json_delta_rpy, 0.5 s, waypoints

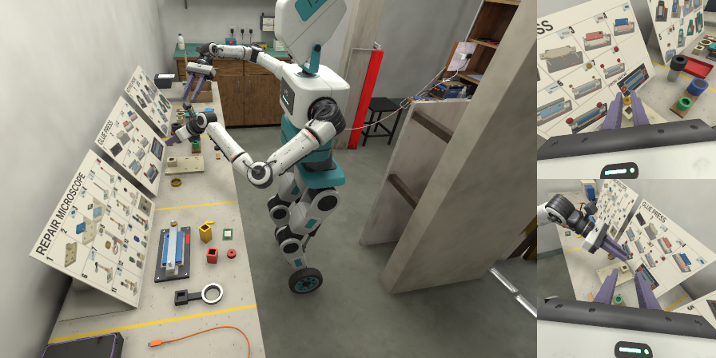R 549 -186 1113, 44 64 -64, 82 -57 0, 39. L 638 -37 978, 64 -49 -60, -62 -79 -1, 18. Base. Camera 462 1074 1596, -19 -77 -60, -98 20 5

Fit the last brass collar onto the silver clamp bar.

{"right": {"position": {"x": 0.3, "y": 0.0, "z": -0.3}, "rotation": {"roll": -0.1, "pitch": 0.0, "yaw": 0.0}}, "left": {"position": {"x": -9.8, "y": 197.1, "z": 49.7}, "rotation": {"roll": 0.1, "pitch": 0.2, "yaw": 7.9}, "grip": 0.00}}
